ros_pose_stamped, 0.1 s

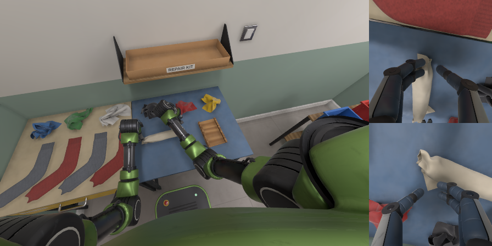R 567 -64 834, -1 1 -100, -48 88 1, 25, tips 0 -22 145, 12 21 147, -12 21 147. L 533 167 834, -2 0 -100, 100 7 -2, 21, tips 0 20 146, 12 -19 147, -12 -19 146. Base. Camera 101 -15 1604, 51 -12 -85, -23 -97 0
right_pose: {position: {x: 0.5665, y: -0.0644, z: 0.8341}, orientation: {x: 0.248, y: -0.969, z: -0.005, w: 0.004}}
right_gripper: {position: 0.0255}
right_thumb: {thumb_x: 0.0000, thumb_y: -0.0215, thumb_z: 0.1454}
right_index: {index_x: 0.0115, index_y: 0.0212, index_z: 0.1468}
right_middle: {middle_x: -0.0115, middle_y: 0.0209, middle_z: 0.1468}
left_pose: {position: {x: 0.5332, y: 0.1669, z: 0.8340}, orientation: {x: -0.680, y: -0.733, z: 0.006, w: 0.007}}
left_gripper: {position: 0.0213}
left_thumb: {thumb_x: 0.0000, thumb_y: 0.0199, thumb_z: 0.1455}
left_index: {index_x: 0.0115, index_y: -0.0185, index_z: 0.1466}
left_middle: {middle_x: -0.0115, middle_y: -0.0185, middle_z: 0.1465}
base: {forward: 0.0000, left: 0.0000, turn_left: 0.000}

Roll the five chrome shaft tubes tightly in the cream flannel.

right_pose: {position: {x: 0.5706, y: -0.0575, z: 0.8316}, orientation: {x: 0.157, y: -0.988, z: -0.004, w: 0.000}}
right_thumb: {thumb_x: 0.0000, thumb_y: -0.0210, thumb_z: 0.1454}
right_index: {index_x: 0.0115, index_y: 0.0211, index_z: 0.1468}
right_middle: {middle_x: -0.0115, middle_y: 0.0211, middle_z: 0.1470}
left_pose: {position: {x: 0.5343, y: 0.1683, z: 0.8314}, orientation: {x: -0.680, y: -0.733, z: 0.003, w: 0.004}}
left_gripper: {position: 0.0214}
left_thumb: {thumb_x: 0.0000, thumb_y: 0.0196, thumb_z: 0.1459}
left_index: {index_x: 0.0115, index_y: -0.0192, index_z: 0.1465}
left_middle: {middle_x: -0.0115, middle_y: -0.0192, middle_z: 0.1464}
base: {forward: 0.0001, left: 0.0000, turn_left: 0.000}
